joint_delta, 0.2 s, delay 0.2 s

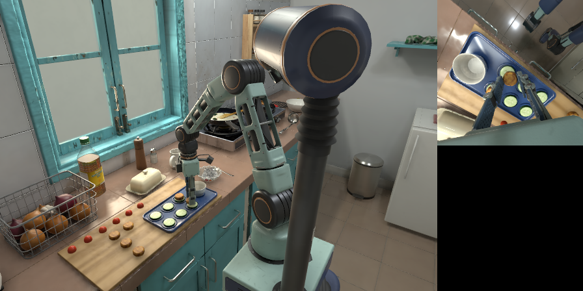R joints 23 23 10 116 -6 42 -62, 440 -106 72, 0 0 -100, -80 60 0, 37. Torso joints 319. Base. Camera -209 618 750, 52 -74 -42, -82 -58 0

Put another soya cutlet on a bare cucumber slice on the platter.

R507519495499496482492506 B500500500
